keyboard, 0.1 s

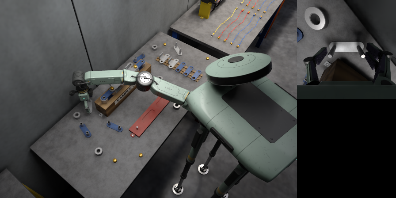R -384 1227 835, 1 100 0, -12 0 99, 105. Base. Camera 1259, 0 81 58, 100 0 0

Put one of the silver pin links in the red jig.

> x40
